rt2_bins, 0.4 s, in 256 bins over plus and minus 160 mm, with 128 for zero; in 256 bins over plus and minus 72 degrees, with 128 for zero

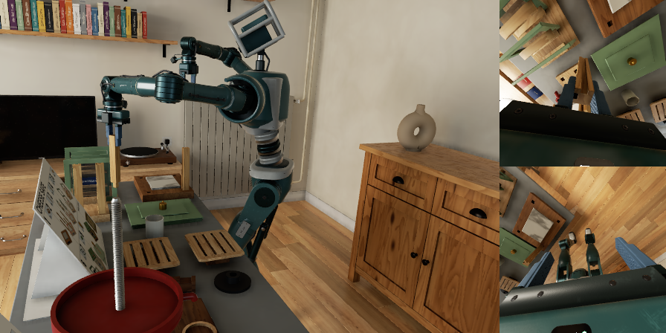R 397 -126 421, 0 0 -100, 0 -100 0, 110. L 479 374 257, 0 1 -100, -99 13 0, 26. Base. Camera -329 1637 593, 22 -94 -27, -97 -24 6

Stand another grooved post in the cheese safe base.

0 128 128 128 128 128 128 0 105 96 131 128 128 99 255 128 128 128
